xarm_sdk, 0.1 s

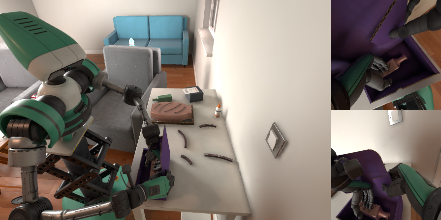R 518 -224 154, 8 82 -56, 99 0 15, 2, tips 15 41 122, 20 58 125, 4 58 124, -12 60 121, -27 57 109. L 452 -137 69, -51 -3 -86, -86 -1 51, 28, tips 15 -25 124, 21 -69 125, 4 -68 126, -13 -69 122, -27 -71 110. Base. Camera 567 -642 803, -7 79 -61, 100 7 -2
right.set_servo_cartesian([518.1, -224.0, 153.8, 165.3, -54.4, 102.2])
right.set_gripper_position(20)
right.move_thumb(14.8, 40.8, 122.0)
right.move_index(20.4, 58.2, 124.6)
right.move_middle(4.0, 58.0, 124.4)
right.move_ring(-12.1, 60.0, 121.0)
right.move_little(-27.1, 56.8, 109.4)
left.set_servo_cartesian([452.2, -137.4, 68.6, 149.4, -1.0, -88.6])
left.set_gripper_position(248)
left.move_thumb(15.3, -25.5, 124.0)
left.move_index(21.2, -68.5, 125.3)
left.move_middle(4.3, -68.4, 125.6)
left.move_ring(-12.7, -68.8, 121.8)
left.move_little(-27.3, -71.1, 109.5)
base.move(0.0, 0.0, 0.0)

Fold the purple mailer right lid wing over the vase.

right.set_servo_cartesian([518.4, -224.8, 153.2, 165.4, -54.4, 102.1])
right.set_gripper_position(0)
right.move_thumb(15.3, 55.8, 116.5)
right.move_index(20.1, 45.7, 120.0)
right.move_middle(4.6, 51.6, 121.6)
right.move_ring(-12.1, 58.4, 121.0)
right.move_little(-27.0, 56.7, 109.4)
left.set_servo_cartesian([450.5, -137.5, 77.6, 149.9, -1.2, -88.6])
left.set_gripper_position(407)
left.move_thumb(15.3, -18.0, 124.5)
left.move_index(21.2, -82.5, 125.8)
left.move_middle(3.3, -81.4, 126.1)
left.move_ring(-12.7, -76.3, 121.8)
left.move_little(-27.3, -78.6, 109.5)
base.move(0.1, 0.0, 0.0)
